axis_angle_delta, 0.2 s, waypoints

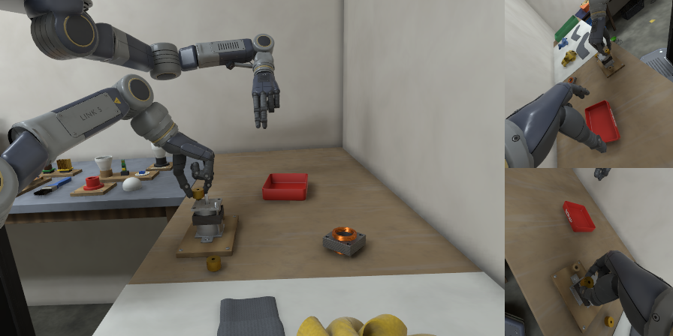R 357 212 100, 0 -1 -100, 71 70 -1, 7, tips 16 31 124, 17 64 125, 7 44 66, -9 40 58, -21 40 53. L 418 525 207, 0 0 -100, -28 96 0, 96, tips 15 12 123, 24 -105 124, 6 -106 125, -10 -40 66, -21 -39 60. Base. Camera 692 -389 326, -31 91 -26, 95 30 -6

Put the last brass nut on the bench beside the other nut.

right position: 0.1 0.0 0.0; rotation: 0.03 0.01 1.00 26.0; gripper: 0.0; thumb: 0.1 2.0 -0.7; index: 0.2 -1.7 -0.6; middle: 0.0 0.1 -0.2; ring: 0.0 0.1 -0.2; little: 0.0 0.1 -0.1
left position: 0.0 0.0 0.0; thumb: 0.0 0.0 0.0; index: -0.1 0.0 0.0; ring: 0.0 0.0 0.0; little: 0.0 0.0 0.1
base: 0.0 0.0 0.0
